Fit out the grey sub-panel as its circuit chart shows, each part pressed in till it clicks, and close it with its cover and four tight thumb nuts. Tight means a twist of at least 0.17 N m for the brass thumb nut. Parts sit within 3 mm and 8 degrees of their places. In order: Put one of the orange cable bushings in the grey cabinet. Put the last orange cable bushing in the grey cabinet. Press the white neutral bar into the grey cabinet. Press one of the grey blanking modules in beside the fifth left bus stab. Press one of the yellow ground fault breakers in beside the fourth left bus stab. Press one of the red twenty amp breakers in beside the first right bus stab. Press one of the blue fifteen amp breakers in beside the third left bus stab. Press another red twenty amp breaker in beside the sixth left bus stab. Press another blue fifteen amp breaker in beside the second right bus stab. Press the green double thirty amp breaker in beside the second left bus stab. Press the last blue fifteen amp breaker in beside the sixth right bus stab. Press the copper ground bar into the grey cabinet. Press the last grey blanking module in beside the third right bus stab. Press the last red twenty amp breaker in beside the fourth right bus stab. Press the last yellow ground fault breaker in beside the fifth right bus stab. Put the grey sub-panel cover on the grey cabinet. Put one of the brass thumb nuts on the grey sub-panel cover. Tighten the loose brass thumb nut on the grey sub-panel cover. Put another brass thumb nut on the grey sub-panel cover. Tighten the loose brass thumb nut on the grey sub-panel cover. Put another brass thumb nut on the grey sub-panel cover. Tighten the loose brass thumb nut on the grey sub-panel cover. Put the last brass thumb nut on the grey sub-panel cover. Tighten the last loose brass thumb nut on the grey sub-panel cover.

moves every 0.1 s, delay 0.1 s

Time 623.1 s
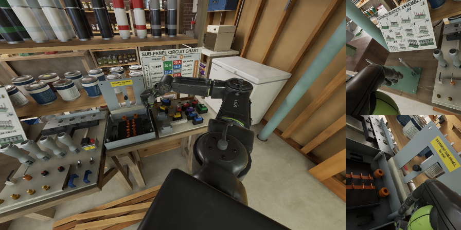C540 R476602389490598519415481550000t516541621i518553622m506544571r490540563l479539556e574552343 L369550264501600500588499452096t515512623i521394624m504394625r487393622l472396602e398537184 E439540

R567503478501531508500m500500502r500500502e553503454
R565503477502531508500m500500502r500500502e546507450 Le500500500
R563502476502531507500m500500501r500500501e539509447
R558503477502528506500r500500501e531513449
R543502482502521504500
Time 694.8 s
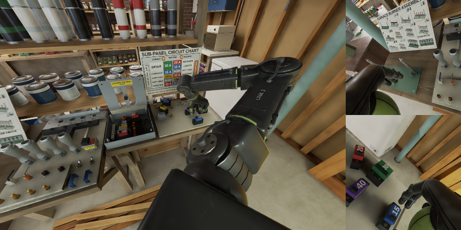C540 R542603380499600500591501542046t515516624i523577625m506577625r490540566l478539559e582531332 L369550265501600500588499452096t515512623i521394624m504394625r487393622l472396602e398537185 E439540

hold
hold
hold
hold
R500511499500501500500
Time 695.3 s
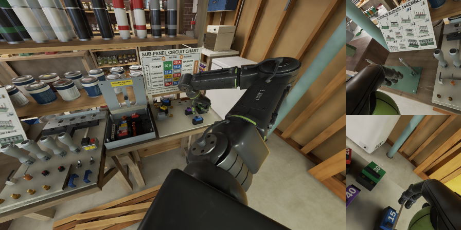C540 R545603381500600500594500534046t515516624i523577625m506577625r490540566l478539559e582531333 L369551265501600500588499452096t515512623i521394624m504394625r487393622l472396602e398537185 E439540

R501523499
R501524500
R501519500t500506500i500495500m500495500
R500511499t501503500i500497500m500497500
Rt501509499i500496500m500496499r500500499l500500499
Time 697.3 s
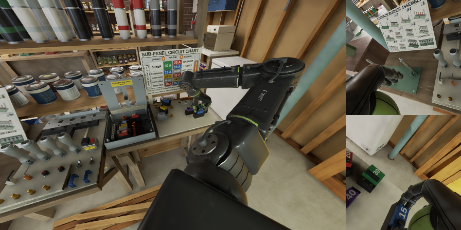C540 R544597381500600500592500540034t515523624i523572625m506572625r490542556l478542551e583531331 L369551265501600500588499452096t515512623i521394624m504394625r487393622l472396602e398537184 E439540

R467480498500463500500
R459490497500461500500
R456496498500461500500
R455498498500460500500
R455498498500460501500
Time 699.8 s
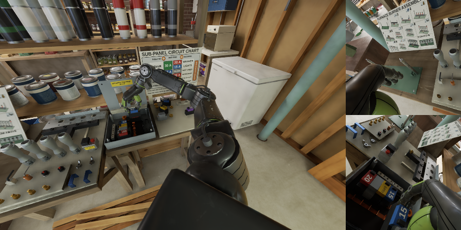C540 R451597379499600501405499469034t515523624i523572625m506572625r490542556l478542551e539566356 L369550264501600500588499452096t515512623i521394624m504394625r487393622l472396602e398537184 E439540

R499504498501501498500
R498509498502501496500
R498512499
R499513499
R500514499
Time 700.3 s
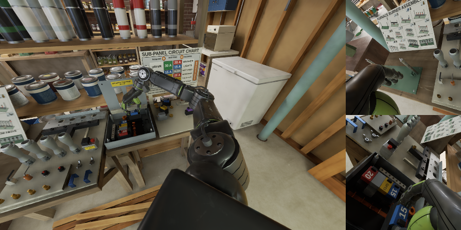C540 R451602379503600502405503470034t515523624i523572625m506572625r490543556l478542551e538567356 L369550265501600500588499452096t515512623i521394624m504394625r487393622l472396602e398537184 E439540

R500512500
R500510500
R499508500501501500500
R499507499
R500505499
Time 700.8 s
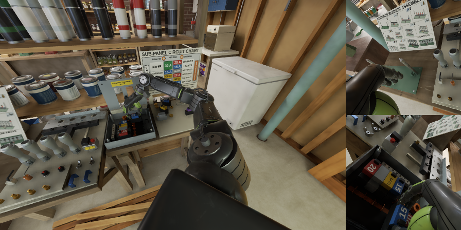C540 R450609379503600503405504470034t515523624i523572625m506572625r490543556l478542551e538569355 L370550265501600500588499452096t515512623i521394624m504394625r487393622l472396602e398537184 E439540

R500504499
R501505499
R501505499
R501503499
R500504499
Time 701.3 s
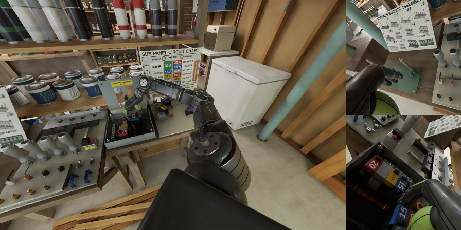C540 R450612379503600503405503470034t515523624i523572625m506572625r490543556l478542551e538570355 L369550265501600500588499452096t515512623i521394624m504394625r487393622l472396602e398537184 E439540

R500505499
hold
hold
R501502499t501516496i499492498m500492498
R501500499t500501500i500500501m500500501
Rt500498500i500502500m500502500
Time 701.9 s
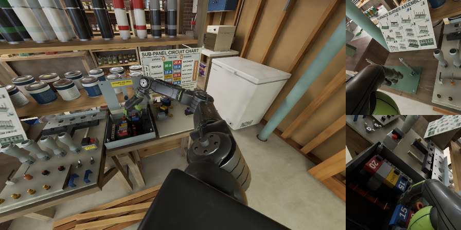C540 R450613379502600503405503470034t515523624i523572625m506572625r490543556l478542551e538570355 L369550265501600500588499452096t515512623i521394624m504394625r487393622l472396602e398537185 E439540

R501500499t500496500i500504500m500504500
R501499499500500500500
hold
Rt500498500i501500500m500499500r500499501l500499501
R501497498t500499500i500499500m500499500r500499504
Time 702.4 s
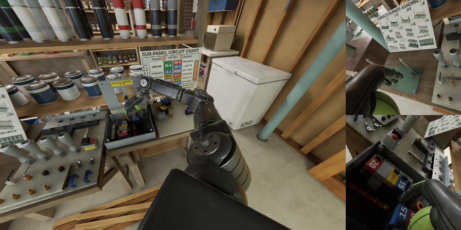C540 R450613379503600503405503470043t515518624i523576625m506576625r490543556l478542551e538570355 L369550265501600500588499452096t515512623i521394624m504394625r487393622l472396602e398537184 E439540

R501487498l501498505
R501476499r500499507l501499503
R501472499l501498504
R500477498i500501500r500499504l501498503
R500486498m500501500r500500502
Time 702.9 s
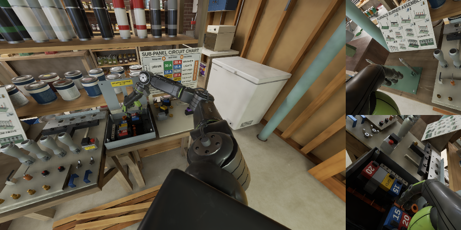C540 R450604379502600503405503470043t515517624i523575625m506575625r490541564l479539556e537568356 L369550265501600500588499452096t515512623i521394624m504394625r487393622l472396602e398537184 E439540

Rr500500502l500500502
hold
hold
Ri500501500m500499500
Rt500493502i498509502m500491497
Rt500483501i495517501m499475480
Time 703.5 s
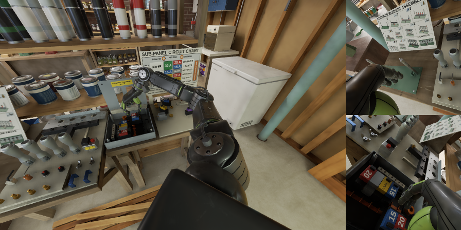C540 R450602379502600503405503470044t515517624i523577625m506575625r490541566l478538559e537567356 L369550265501600500588499452096t515512623i521394624m504394625r487393622l472396602e398537184 E439540

Rt501476499i495523499m500469459l501500501
Rt501478498i494520497m501480461l501501501
Rm501494476
Rm500498491
Rm500499494
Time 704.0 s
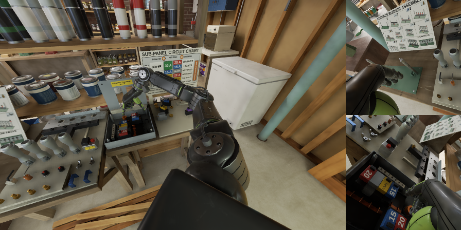C540 R450602379502600503405503470071t515488623i516604624m506544580r490541566l479539559e537567356 L369550265501600500588499452096t515512623i521394624m504394625r487393622l472396602e398537184 E439540

Rm500500495
hold
hold
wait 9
R500504499500501500500t500511501i500493501
R502507501500504501500t500516501i500488501
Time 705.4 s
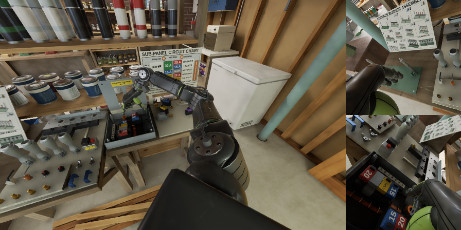C540 R450602379502600503405503470071t516488623i515604624m506543574r490541566l479539559e537567356 L369550265501600500588499452096t515512623i521394624m504394625r487393622l472396602e398537184 E439540

R512497510499516503500t500514500i500489500
R522484522499528505500t500512500i500493499
R531485531500535506500t499514500i499491499
R536493537500537507500t499514500i499488500
R539498541501536507500t500512500i500488500
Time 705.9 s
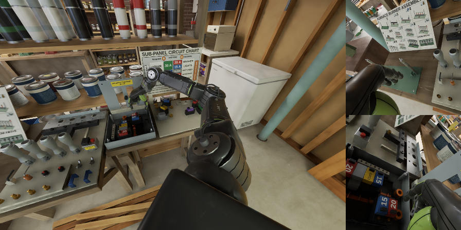C540 R459600389497600502400497508041t515509624i515588625m506543574r490541566l479539559e551562354 L370550265501600500588499452096t515512623i521394624m504394625r487393622l472396602e398537184 E439540

R541501543502536507500t500509500i500488500
R544501542503535506500t500508500i500488500
R548501541504534505500t500508500i500489500e522477488
R551501539504532505500t501505499i501492499r500500499
R553501537504529504500t500502500i500496500r500499500
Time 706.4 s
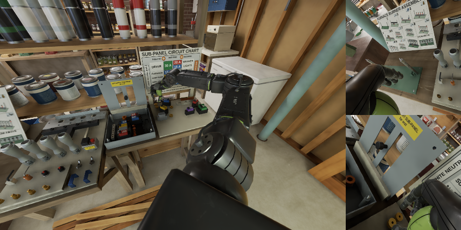C540 R482600412489599512427484567015t515525624i515568626m506543574r490541566l479539559e567547347 L369550265501600500588499452096t515512623i521394624m504394625r487393622l472396602e398537184 E439540

R554502534504525502500t501505499i501492498r500500499
R555502532504522502500t501515496i502483495m500500497r500500497l500500498
R556501530503519502500t500502499i500497499m500501500r501500500l500499500
R556501529503516501500t499496501i499508502m500500501r500500501l500500501
R555501526503512500500t499492503m500500502
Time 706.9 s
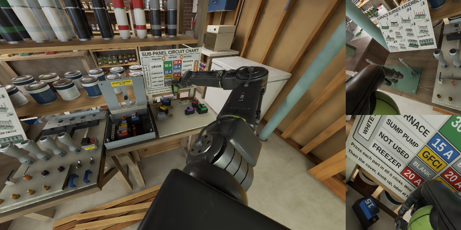C540 R512602432491597523465475590000t516537622i517554622m506543572r490540564l479539558e573540342 L369550265501600500588499452096t515512623i521394624m504394625r487393622l472396602e398537184 E439540

R552501523502508500500
R540500517501504500500
R526499510
R512499504500501500500
hold
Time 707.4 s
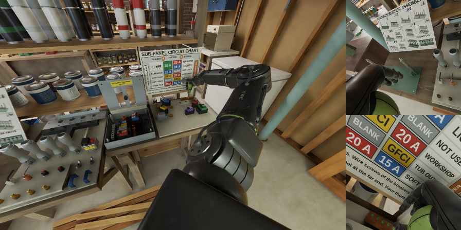C540 R536603443494596527477472593010t515529625i515564625m506543574r490540566l479539560e574538341 L369550265501600500588499452096t515512623i521394624m504394625r487393622l472396602e398537184 E439540

hold
hold
hold
hold
Rt500499500i500502501m500500501
Rt500490501i500512502m500501509
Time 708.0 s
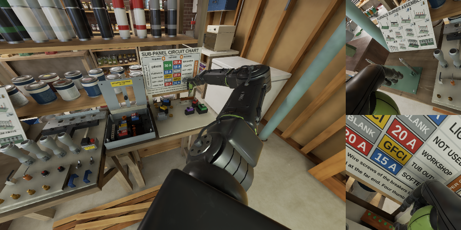C540 R537603444494596527477473593011t515529625i515565625m506543574r490540566l479539560e574538342 L369550264501600500588499452096t515512623i521394624m504394625r487393622l472396602e398537184 E439540

Rt500476502i502525502m498514535
Rt501469500i505532499m498536546
Rt500470497i507525498m500555537
Rt500481496i504515497m502544515
Ri505515497m502527503
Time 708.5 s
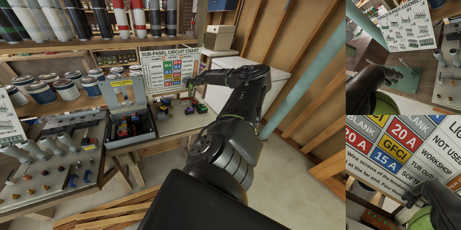C540 R537603444495596526478473594080t515494625i520592628m505585626r490540566l479539560e574538342 L369550265501600500588499452096t515512623i521394624m504394625r487393622l472396602e398537184 E439540

Ri504517495m502524498
Ri505518495m501526497
Ri505519493m501527495
Ri505520493m501527494
R495494505502499501500m500528492
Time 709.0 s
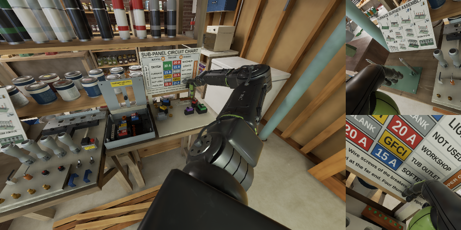C540 R538604443495596526478474594094t515488623i523598626m507595628r490540566l479539560e573538342 L369550265500600500588500452096t515512623i521394624m504394625r487393622l472396602e397537186 E439540

Rm500529491
Ri504518493m499530490
Rm499531490
Rm499532489
Ri504515494m499533488
Ri504514495m498535487
Ri504513496m498536487
Ri504511497m498536486
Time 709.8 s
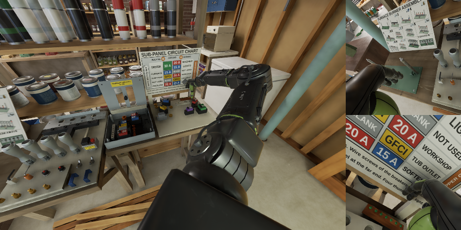C540 R538604443495596526478474594096t515488623i523601624m507599627r490540566l479539560e573538343 L369550265500600500588500452096t515512623i521394624m504394625r487393622l472396602e397537186 E439540

Ri504509497
Ri504508497m499536486
Ri503508498m499536486
Ri502507499
Ri501505499m500537486
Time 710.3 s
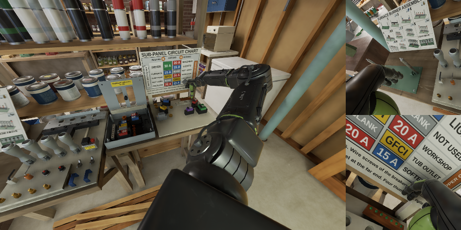C540 R538604443495596526478473594096t515488623i525600625m506599627r490540566l479539560e573538343 L369550265500600500588500452096t515512623i521394624m504394625r487393622l472396602e397537186 E439540

R495493507501497501500t500514501i500494500m501508496
R498494502500490500500t500518502i499491500m501496498
R502494496499484498500t500516501i499489500m501492499
R504496488498480497500t500513500i499491499m502489499
R508497483498478497500t500512500i500491499m501488500
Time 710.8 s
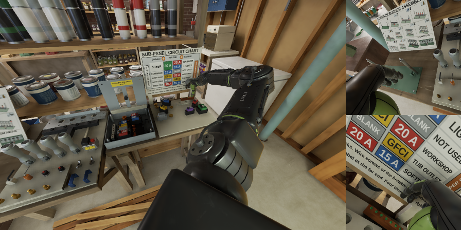C540 R539603442493597525467474591072t515504624i524591626m505592625r490540566l479539560e576539340 L369550265501600500588499452096t515512623i521394624m504394625r487393622l472396602e398537185 E439540

R510496481499478497500t500505500i500489500m500489500
R513496477499473495500t500503500i500495500m500495500
R515497473499466494500t500498500i500499500m500499500
R516498472500463493500t500509499i500497499m500496499r500500499l500500499
R517499471501462492500t500499500i500499500m500499500r500499500
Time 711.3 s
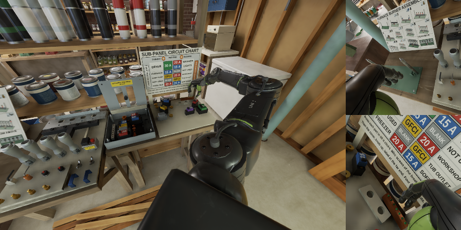C540 R544602431491598517427482566051t515514624i524580625m506579625r490540566l479539560e582548336 L369550264501600500588499452096t515512623i521394624m504394625r487393622l472396602e398537184 E439540

R517500471502462492500t501509499i500495500m500495499r500500499
R517499470503461492500t500499500i500499500m500501500r500500501
R516499470503463492500l500500501
R516499471504466493500m500502501
R514500477503473495500
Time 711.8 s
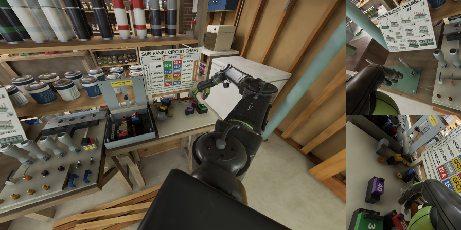C540 R553602415494599515400494501044t515518624i524576625m506577625r490540566l478539559e581551338 L369550265501600500588499452096t515512623i521394624m504394625r487393622l472396602e398537184 E439540

R510499484502481496500
R505499491501489497500
R502499495
hold
hold
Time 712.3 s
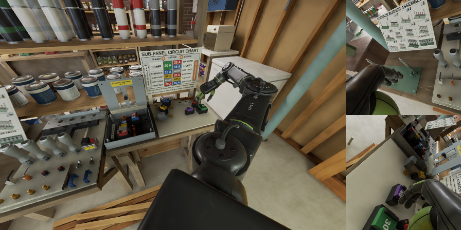C540 R558602408495598516405500470045t515517624i524577625m506577625r490540567l478539560e581550338 L369550264501600500588499452096t515512623i521394624m504394625r487393622l472396602e398537184 E439540

R503510500
R504522501500501499500
R502524502
R501519502t500506501i500495501m500494500
R500510501t500512501i500489501m500488500
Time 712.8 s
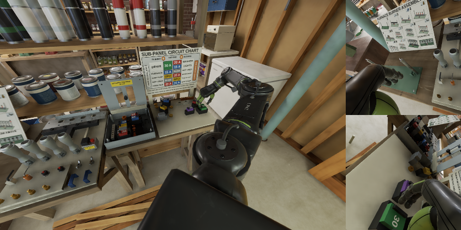C540 R559610409496599516404501470045t515517624i524577625m506577625r490540567l478539560e579552339 L369550265501600500588499452096t515512623i521394624m504394625r487393622l472396602e398537184 E439540

R500503499t500501500i500497500m500498500
Rt500507498i500499499m500499499r500500498l501500499
Rt502521494i499494498m500494497r500500497l501500497
Rt503531490i498487497m499487495r500500497
Rr500500497l501500497
